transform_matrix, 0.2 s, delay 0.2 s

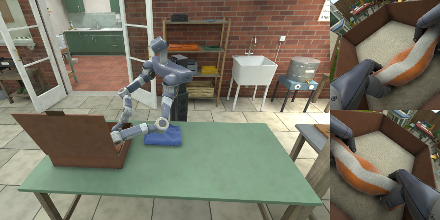R 515 155 826, -2 20 -98, 93 -36 -10, 22, tips 15 28 125, 21 66 126, 4 65 125, -13 60 122, -28 61 109. L 603 305 826, -18 -7 -98, -77 63 10, 21, tips 16 -28 125, 21 -64 125, 4 -64 125, -13 -59 122, -28 -61 110. Base. Camera 662 1295 1744, -37 -77 -52, -89 45 -2
right matrix: 0.373 0.927 -0.024 0.515 0.911 -0.362 0.199 0.155 0.176 -0.096 -0.980 0.826; gripper: 0.022; thumb: 0.015 0.028 0.125; index: 0.021 0.066 0.126; middle: 0.004 0.065 0.125; ring: -0.013 0.060 0.122; little: -0.028 0.061 0.109
left matrix: -0.612 -0.770 -0.182 0.603 -0.772 0.631 -0.072 0.305 0.171 0.096 -0.981 0.826; gripper: 0.021; thumb: 0.016 -0.028 0.125; index: 0.021 -0.064 0.125; middle: 0.004 -0.064 0.125; ring: -0.013 -0.059 0.122; little: -0.028 -0.061 0.110
base: 0.000 0.000 0.000

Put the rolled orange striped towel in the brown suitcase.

right matrix: 0.373 0.928 -0.019 0.515 0.912 -0.362 0.193 0.155 0.172 -0.089 -0.981 0.826; gripper: 0.031; thumb: 0.015 0.021 0.124; index: 0.021 0.073 0.125; middle: 0.004 0.072 0.125; ring: -0.013 0.072 0.122; little: -0.028 0.074 0.109
left matrix: -0.613 -0.770 -0.178 0.603 -0.771 0.632 -0.079 0.306 0.173 0.089 -0.981 0.827; gripper: 0.031; thumb: 0.015 -0.021 0.124; index: 0.021 -0.073 0.125; middle: 0.004 -0.072 0.125; ring: -0.012 -0.071 0.122; little: -0.027 -0.072 0.110
